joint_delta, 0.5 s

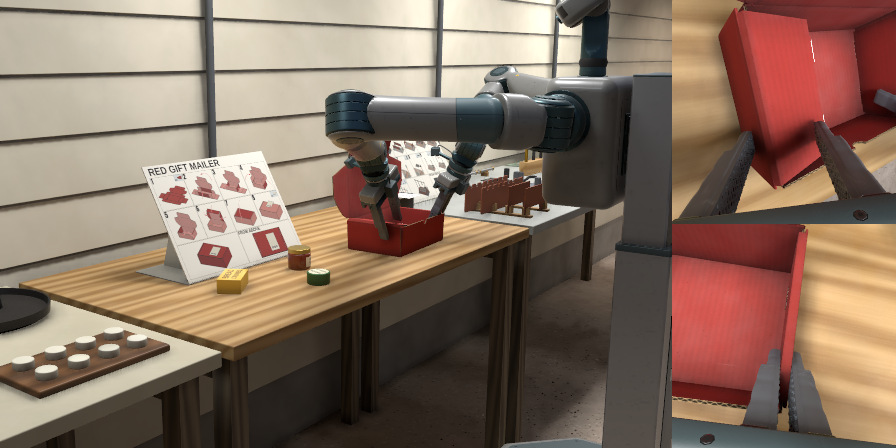R joints 100 30 -123 132 -129 72 -68, 534 -127 49, 44 0 -90, 2 -100 0, 9. L joints 96 48 -113 119 -87 39 -114, 536 106 80, 8 -55 -83, -3 -84 54, 65. Torso joints 690. Base. Camera -546 1949 534, 55 -81 -21, -83 -56 0

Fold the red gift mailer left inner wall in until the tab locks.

R498498500499499502503491 L548339440599162745906481 B500500500
